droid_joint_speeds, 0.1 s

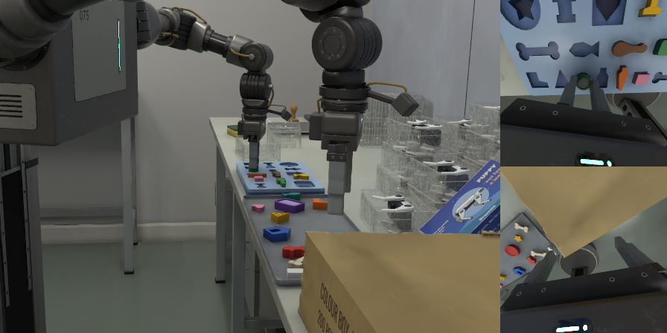R joints 110 22 -114 86 -75 19 153, 582 -206 204, 0 0 -100, 0 -100 0, 110. L joints 99 97 -117 100 -73 -4 -83, 276 648 49, 0 0 -100, 7 -100 0, 26. Torso joints 686. Camera 656 -1138 452, -21 95 -22, 98 22 2

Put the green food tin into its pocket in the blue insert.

[0.00, 0.00, 0.00, 0.00, 0.00, 0.00, 0.00, 0.00, -0.03, -0.02, -0.03, -0.02, 0.06, 0.00, 0.00, 1.00, 0.000]
